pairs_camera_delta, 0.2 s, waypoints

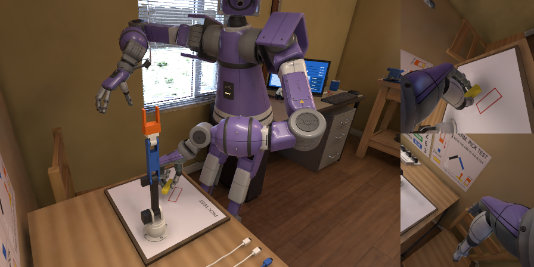R -319 -103 945, -4 90 43, -67 30 -68, 96, tips 15 -12 123, 21 106 124, 4 106 125, -13 107 122. L -110 170 833, -11 96 24, 95 17 -25, 14, tips 15 -32 124, 24 -60 125, 6 -61 124, -10 -40 62. Base. Camera 574, 4 -90 -44

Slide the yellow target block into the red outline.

R: position x=+0 y=+0 z=-1 | L: position x=+23 y=+18 z=+23 rotation rx=+0.6 ry=-3.0 rz=-1.7 grip=-14 thumb thumb_x=+2 thumb_y=-12 thumb_z=-4 index index_x=-1 index_y=+7 index_z=-2 middle middle_x=+0 middle_y=+6 middle_z=-2 ring ring_x=+0 ring_y=-1 ring_z=-5 | base forward=+0 left=+0 turn_left=+0.0
